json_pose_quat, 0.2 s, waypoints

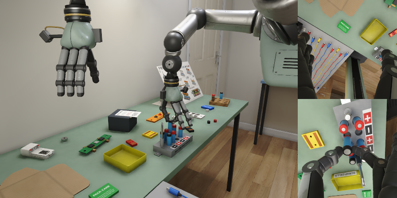R 435 22 108, 1 0 -100, -94 33 -1, 12, tips 0 -16 144, 23 85 142, 0 14 146, -23 85 142. L 521 400 324, 0 0 -100, 35 -94 0, 126, tips 0 76 145, 23 -74 147, 0 -74 147, -23 -74 147. Base. Camera 129 783 428, 46 -85 -27, -88 -47 -1
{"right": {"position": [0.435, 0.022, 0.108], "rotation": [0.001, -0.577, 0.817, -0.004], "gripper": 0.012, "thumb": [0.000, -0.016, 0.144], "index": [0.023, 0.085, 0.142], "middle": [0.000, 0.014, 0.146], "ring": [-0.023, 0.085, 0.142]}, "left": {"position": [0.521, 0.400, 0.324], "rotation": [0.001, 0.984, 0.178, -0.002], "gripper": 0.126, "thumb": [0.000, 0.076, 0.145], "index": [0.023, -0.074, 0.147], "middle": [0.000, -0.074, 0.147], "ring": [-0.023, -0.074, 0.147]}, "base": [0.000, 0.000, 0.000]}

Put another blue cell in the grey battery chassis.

{"right": {"position": [0.435, 0.021, 0.108], "gripper": 0.000, "thumb": [0.000, -0.005, 0.140], "middle": [0.000, -0.006, 0.137]}}
